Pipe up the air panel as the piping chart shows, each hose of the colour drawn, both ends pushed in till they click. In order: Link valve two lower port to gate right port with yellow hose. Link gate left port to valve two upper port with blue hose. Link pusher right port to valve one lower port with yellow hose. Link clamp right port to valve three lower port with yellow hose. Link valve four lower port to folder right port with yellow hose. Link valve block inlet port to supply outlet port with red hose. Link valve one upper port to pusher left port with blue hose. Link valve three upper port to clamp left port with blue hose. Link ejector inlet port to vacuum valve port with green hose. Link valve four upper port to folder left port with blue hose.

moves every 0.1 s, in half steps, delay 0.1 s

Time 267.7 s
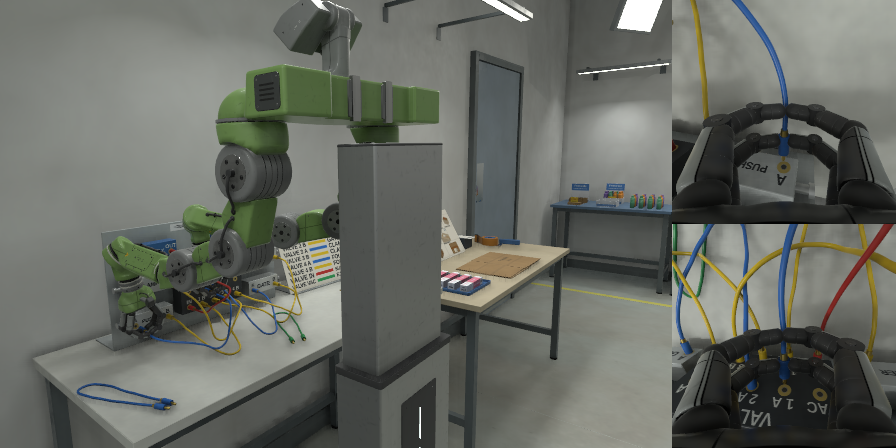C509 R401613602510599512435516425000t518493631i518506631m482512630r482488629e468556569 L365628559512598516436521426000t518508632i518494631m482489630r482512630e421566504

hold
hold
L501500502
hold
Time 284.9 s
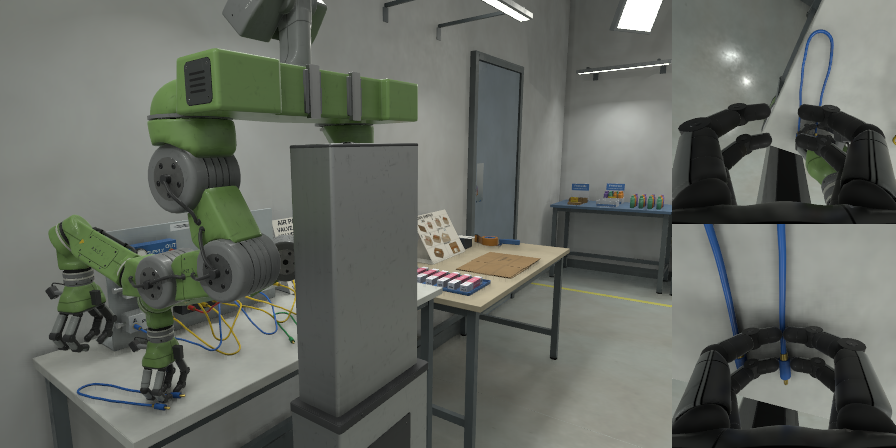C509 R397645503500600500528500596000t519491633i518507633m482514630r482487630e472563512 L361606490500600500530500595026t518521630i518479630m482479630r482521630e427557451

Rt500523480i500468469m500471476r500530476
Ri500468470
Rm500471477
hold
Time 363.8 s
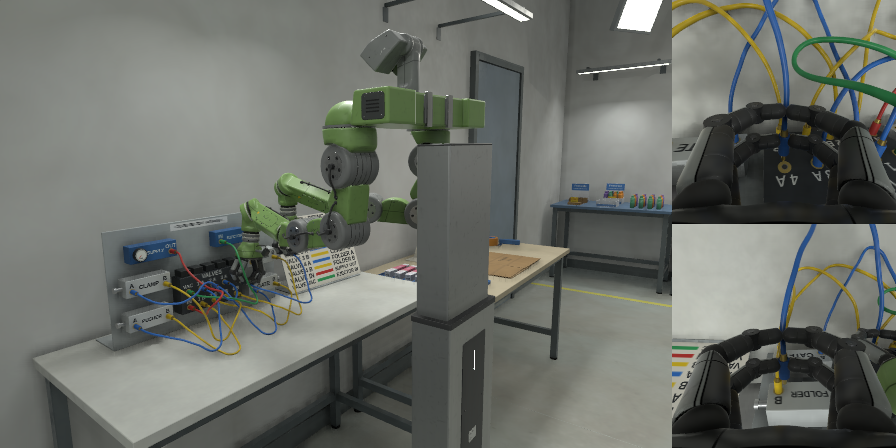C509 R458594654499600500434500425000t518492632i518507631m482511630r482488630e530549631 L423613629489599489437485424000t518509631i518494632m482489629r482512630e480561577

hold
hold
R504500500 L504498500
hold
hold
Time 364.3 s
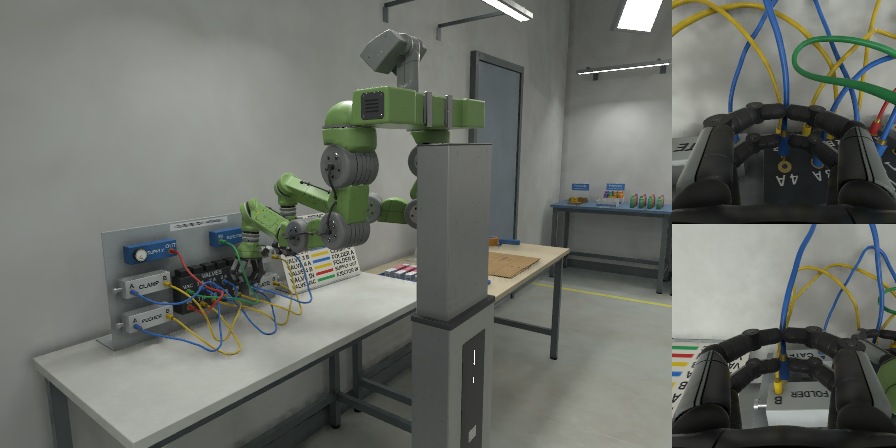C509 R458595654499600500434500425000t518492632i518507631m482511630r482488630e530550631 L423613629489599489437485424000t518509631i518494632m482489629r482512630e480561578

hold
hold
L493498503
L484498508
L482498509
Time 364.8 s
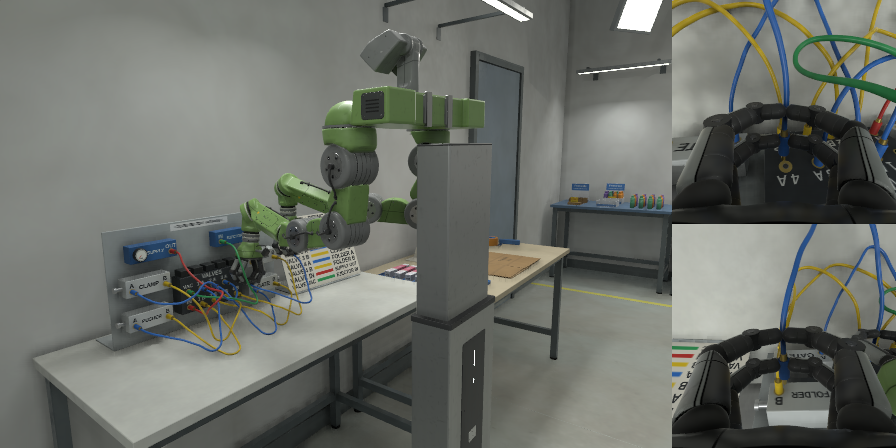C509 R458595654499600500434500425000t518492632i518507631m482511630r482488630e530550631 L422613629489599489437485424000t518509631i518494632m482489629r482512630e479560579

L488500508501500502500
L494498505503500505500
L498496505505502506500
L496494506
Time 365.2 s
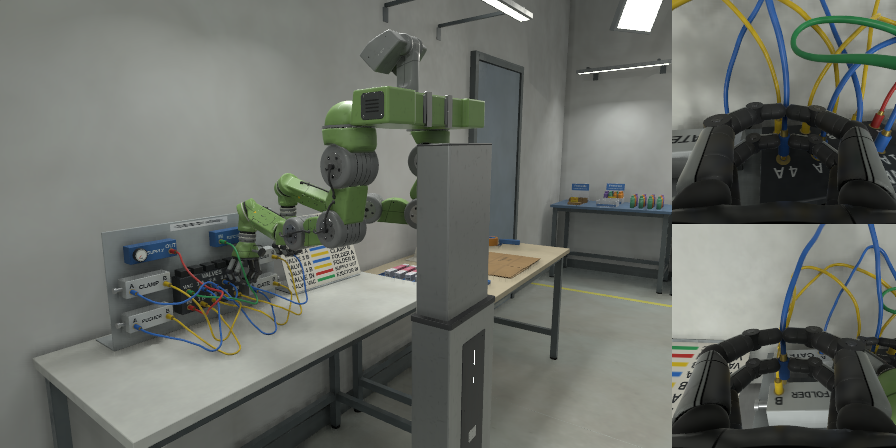C509 R458595654499600500434500425000t518492632i518507631m482511630r482488630e530550631 L420614631488599490437484424000t518509631i518494632m482489630r482512630e478561579

R502498499 L493494508
L488492512501500502500m500529476
L486492516
L481488520
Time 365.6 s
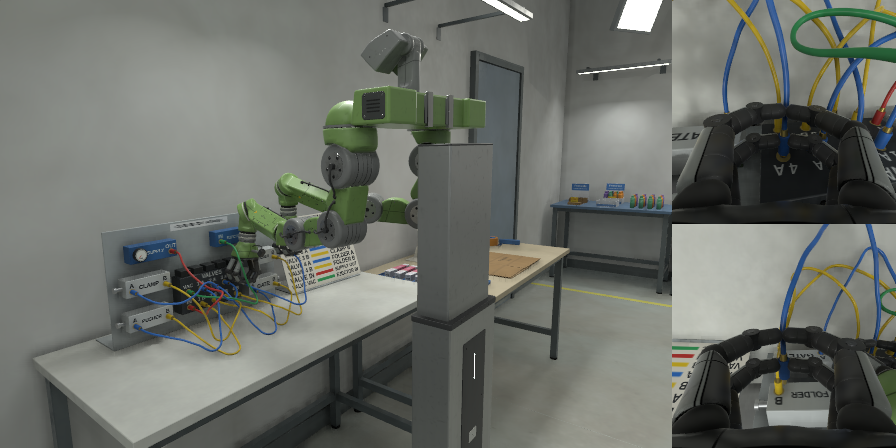C509 R458594653499600500434500425000t518492632i518507631m482511630r482488630e530550631 L419614631487599490437484424000t518509631i518494632m482489630r482512630e478560580

L477488522
L480490519
Lr500470476
hold
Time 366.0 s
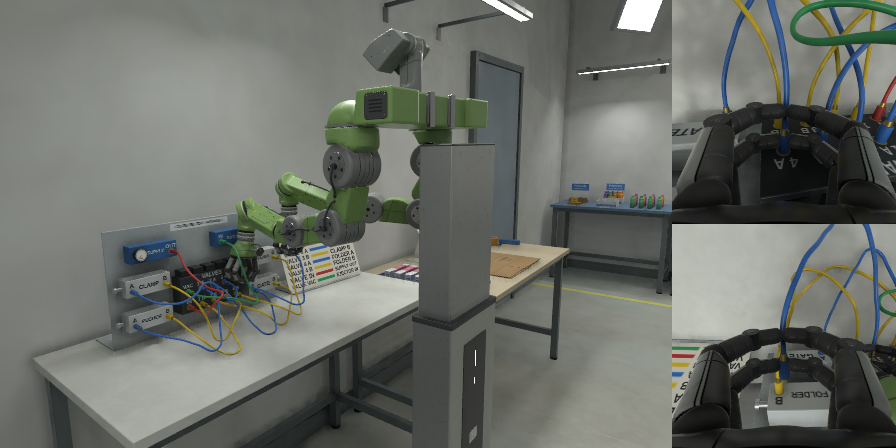C509 R459594653499600501434500425000t518492632i518507631m482511630r482488630e530549631 L417613633487599490437484424000t518509631i518494632m482489630r482512630e476559582

hold
L493494508
L499498503
L501498502
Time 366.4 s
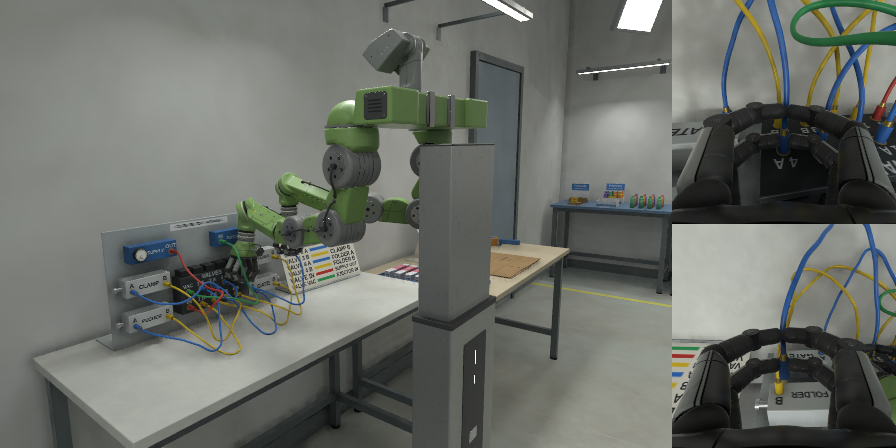C509 R458594653499600500434500425000t518492632i518507631m482511630r482488630e530549631 L418613633486599491437484424000t518509631i518494632m482489630r482511630e476559581

hold
hold
hold
hold
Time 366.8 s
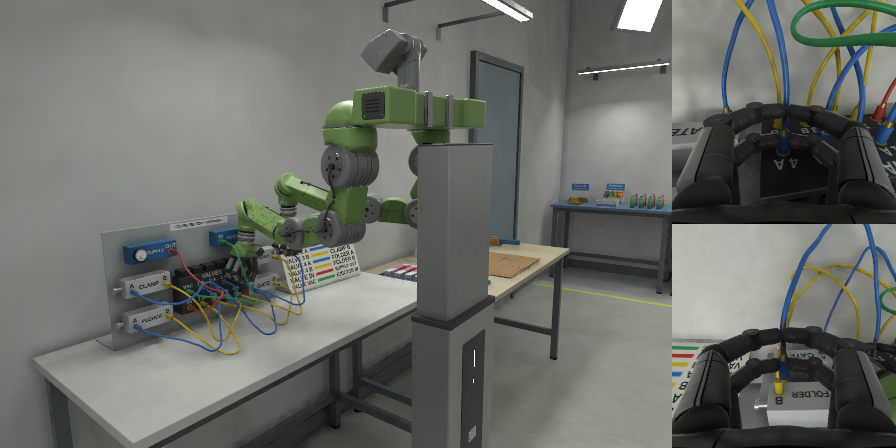C509 R458595654499600500434500425000t518492632i518507631m482511630r482488630e530550631 L418613632486599491437484424000t518509631i518494632m482489630r482511630e477560581

hold
L502500499
hold
hold
hold
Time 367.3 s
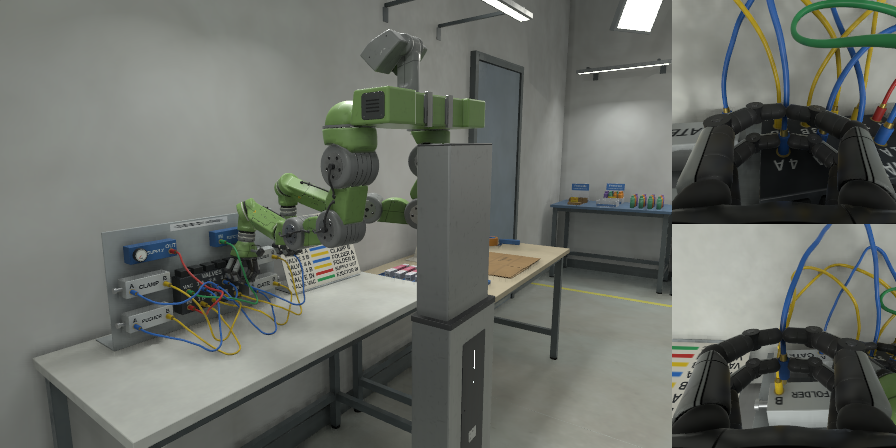C509 R458595654499600500434500425000t518492632i518507631m482511630r482488630e530550631 L418613632486599491437484424000t518509631i518494632m482489630r482511630e477560580

L502498499
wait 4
Lt501480483i500529473m500527478r500473478
L500498500t501490491i500516486m500516489r500484489
L498498501t501503498i500497497m500501498r500499498
Lt500507499i500490498m500495500r500505500
Lt500508500i500489499m500494500
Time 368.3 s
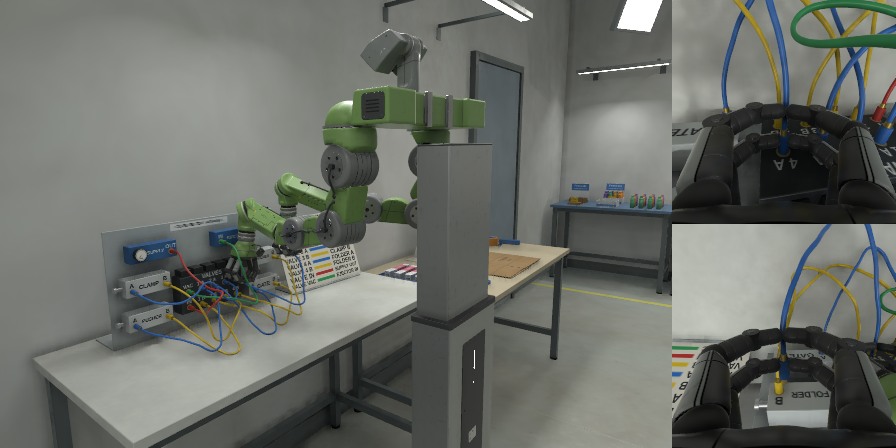C509 R458594654499600500434500425000t518492632i518507631m482511630r482488630e530550631 L418613632486599491437484424001t519510629i518493630m482488630r482512630e477560580

R500500500 Li500490501m500495501r500505501
Lt500502501i500496501r500502501
L504498498i500500501m500500501
Lm500501500r500499500
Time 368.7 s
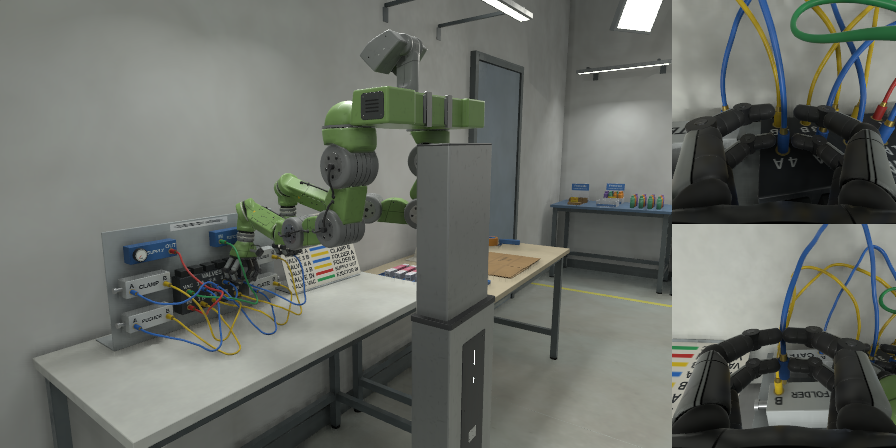C509 R458595654499600500434500425000t518492632i518507631m482511630r482488630e530550631 L417613633486599491437484424018t518517631i518483630m482483631r482517631e477560580

Li500501500
L504496498
hold
L505492497
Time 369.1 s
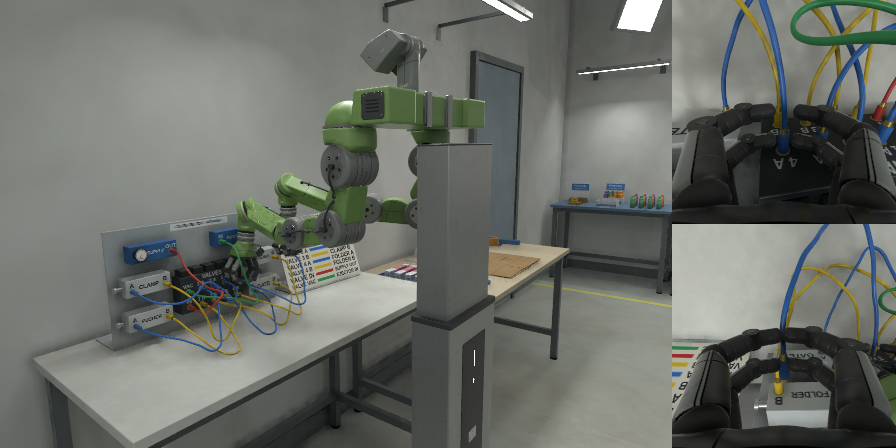C509 R458595654499600500434500425000t518492632i518507631m482511630r482488630e530550630 L417613633486599491437484424017t518516631i518484631m482484631r482516631e477560580

L512480497
L521470503504500498500
L535464512506500495500
L540458523509500491500
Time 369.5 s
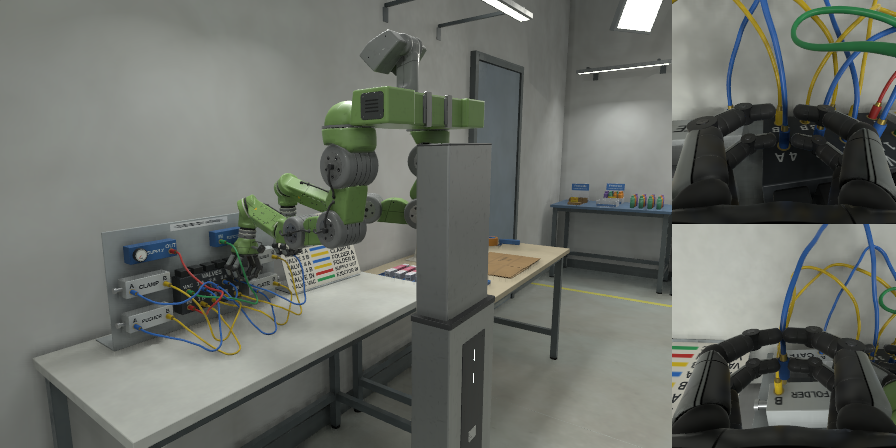C509 R458595654499600500434500425000t518492632i518507631m482511630r482488630e530550631 L419610633486599492437485424017t518516631i518484631m482484631r482516631e478559580

L540452527511500486500
L530444521508500485500
L515436508505500487500
L516448483502498490500t500505500i500495500m500495500r500505500
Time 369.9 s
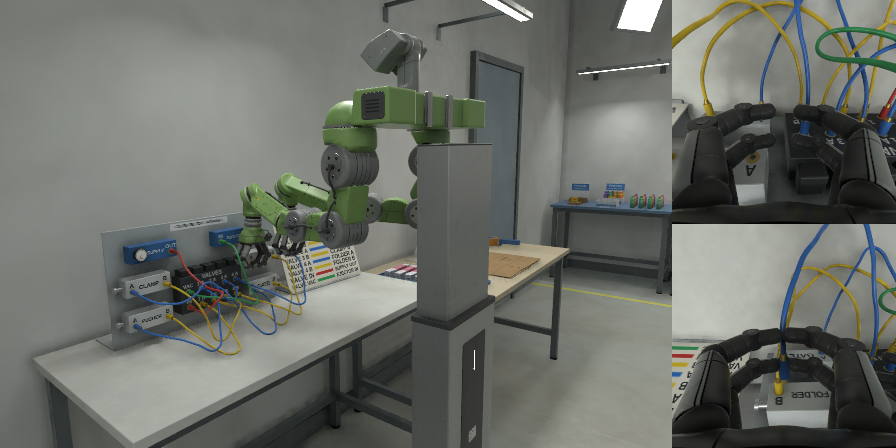C509 R458595654499600500434500425000t518492632i518507631m482511630r482488630e530550631 L427598638495600499436496423016t518516631i518484631m482484631r482516631e478551581

L529474455501498493500
L546498431
L556506419
L562510412
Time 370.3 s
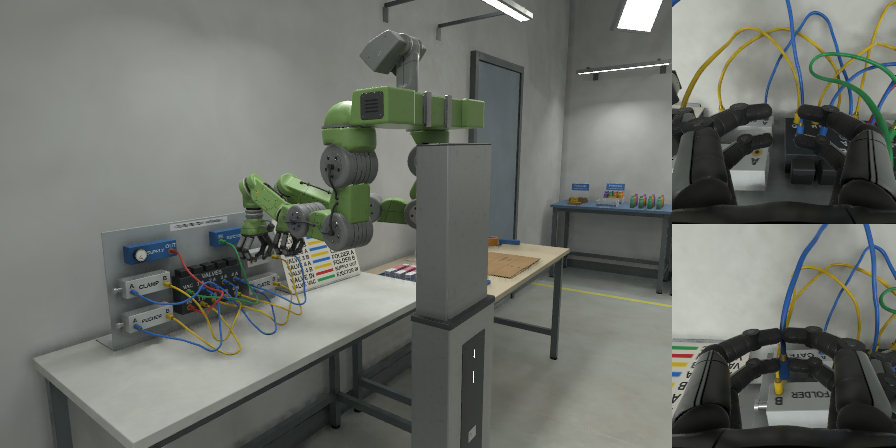C509 R458595654499600500434500425000t518492632i518507631m482511630r482488630e530550631 L433593631499600501437500423025t518521631i518480631m482480631r482520631e483551574

L562512412496500497500
L557522417
L554538423
R499500498 L544542439
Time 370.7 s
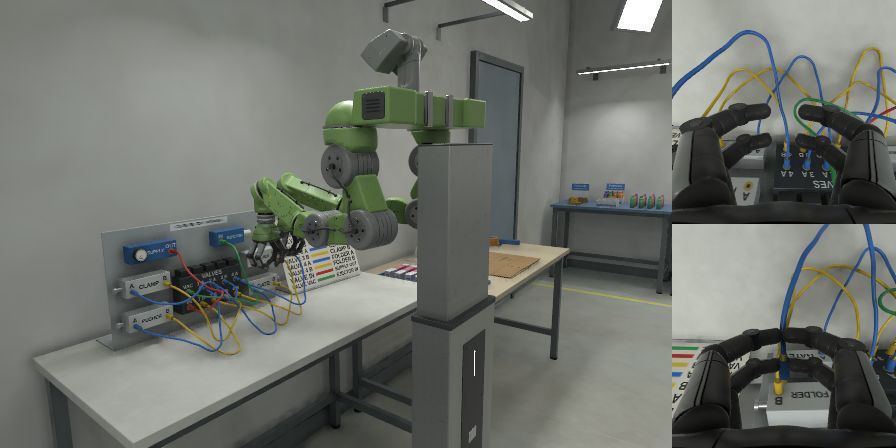C509 R458595653499600500434500425000t518492632i518507631m482511630r482488630e530549631 L445596613499600501437500423026t518521631i518479631m482479631r482521631e496555558

R492498493 L528530462
R474498479 L514516482
R449498460503498501500 Le496532502
R430500447 Le494530505
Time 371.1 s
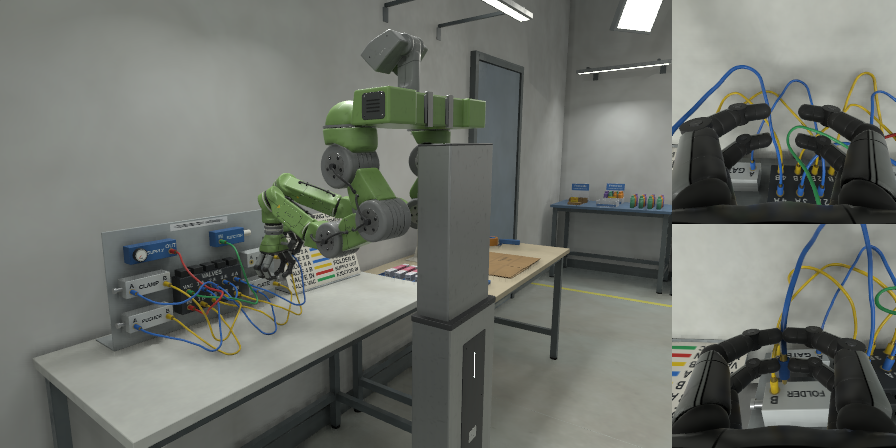C509 R454595651499600500434500425000t518492632i518507631m482511630r482488630e525548629 L452602604499600500437499423026t518521631i518479631m482479631r482521631e503560550

R423502442 L501500497
R432510457
R452524483
R472532502 Le494532505
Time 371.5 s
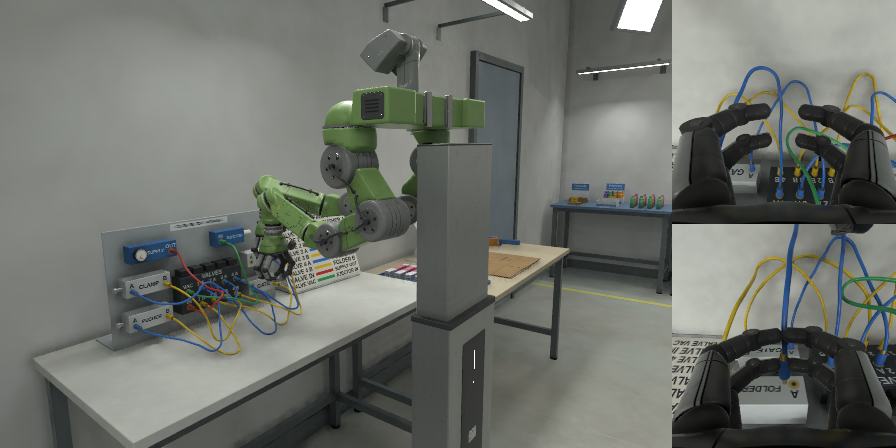C509 R439597641500600501435501424000t518492632i518507631m482511630r482488630e514544627 L451603604500600499437499423026t518521631i518479631m482479631r482521631e503559550

R486528511 Le494532505
R495516512
R500506504
hold
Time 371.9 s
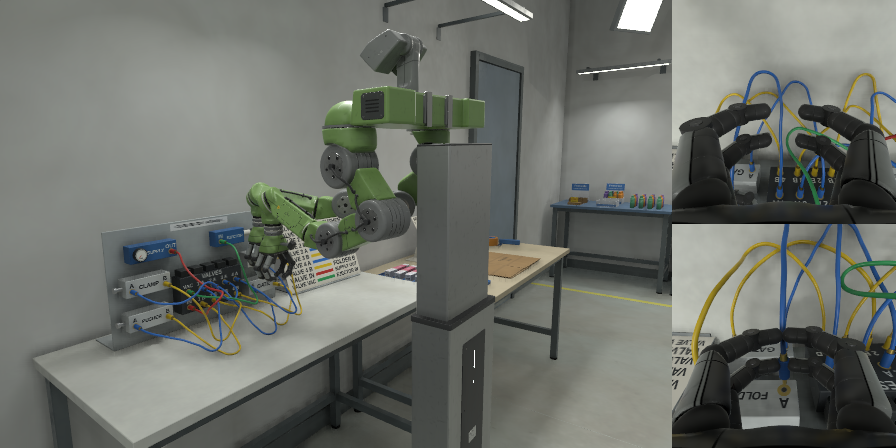C509 R435602643500600501435501424000t518492632i518507631m482511630r482488630e511545628 L452603604500600499437499423026t518521631i518479631m482479631r482521631e503559550

Le494532505
Le494532505
Le494532505
Le494532505
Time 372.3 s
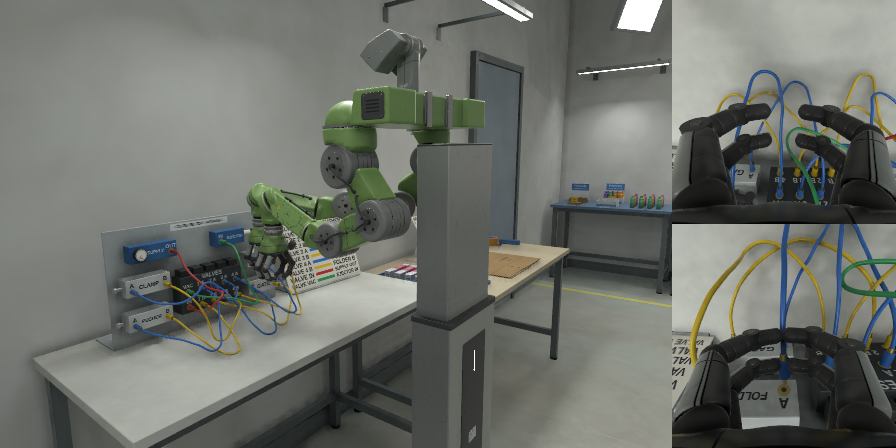C509 R435602642499600501435500424000t518492632i518507631m482511630r482488630e512545628 L451603604500600499437500423026t518521631i518479631m482479631r482521631e503559550

hold
hold
R497498508
R491500513
R489498514
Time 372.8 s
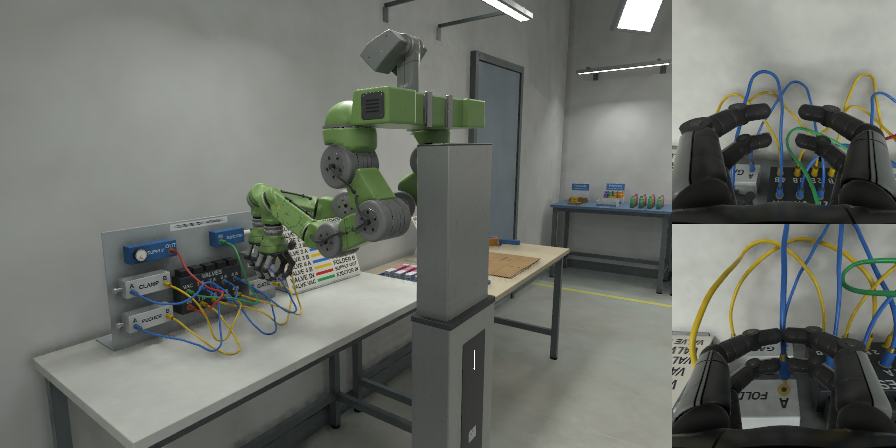C509 R435602643499600501435500424000t518492632i518507631m482511630r482488630e511545628 L452603604500600499437499423026t518521631i518479631m482479631r482521631e503559550

R492498511501500502500
R495498509502500504500
R498498505504500505500
R498496505
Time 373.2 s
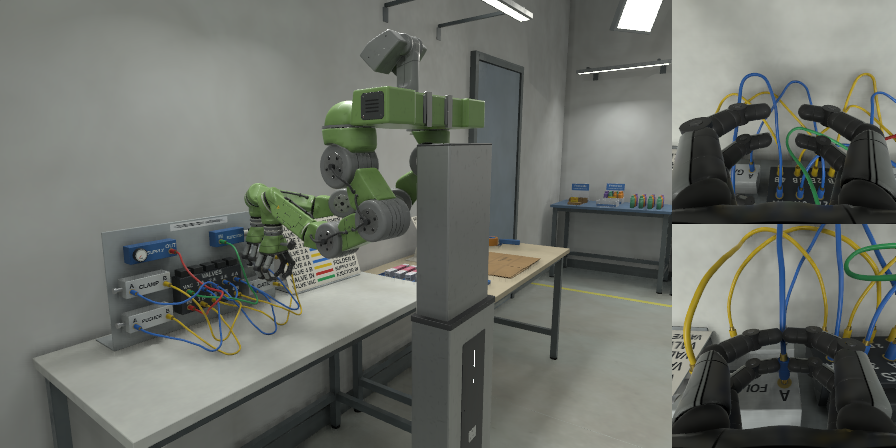C509 R432602645498600502435500424000t518492632i518507631m482511630r482488630e509544629 L451603604500600499437499423026t518521631i518479631m482479631r482521631e503559550

R495494507
R488492512
R486490516
R483488519
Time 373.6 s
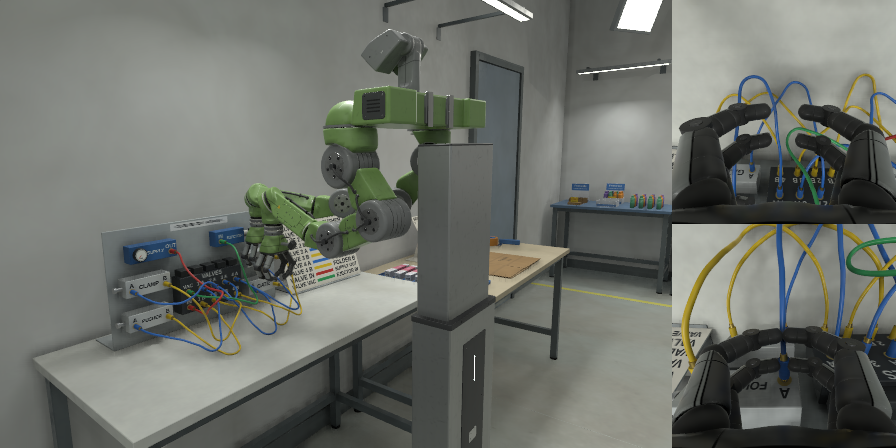C509 R431602646498600503435501424000t518492632i518507631m482511630r482488630e508544629 L452602603500600499437499423026t518521631i518479631m482479631r482521631e503559550

R479486521
Rm500471476
R486488516
hold
